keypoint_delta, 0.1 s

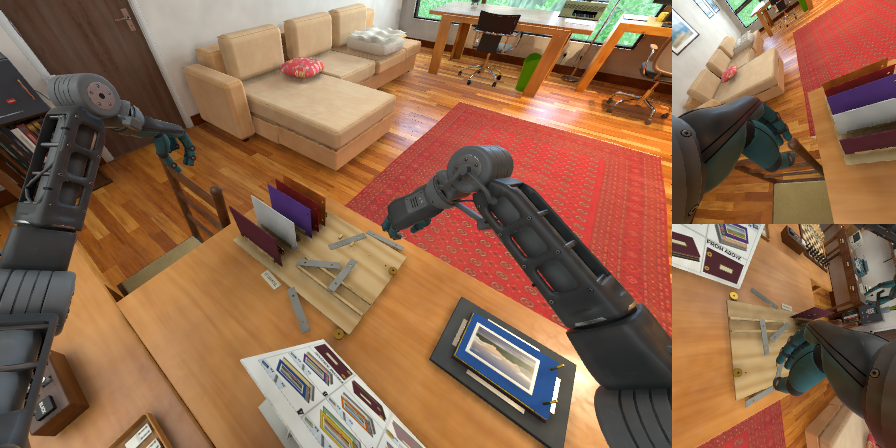R 161 447 375, 18 92 35, -97 22 -6, 21, tips 15 29 124, 24 65 126, 6 65 125, -10 41 66. L -397 387 550, -1 100 -6, -34 -6 -94, 20, tips 15 -29 124, 24 -64 125, 6 -65 125, -10 -40 66. Base. Camera 667, 0 75 66, 100 0 0

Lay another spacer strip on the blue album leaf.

R480513516494512474493506485t500500500i500500500m500500500r500500499 L500500500498500495501501504t500500500i500500500m500500500r500500500 B500500500
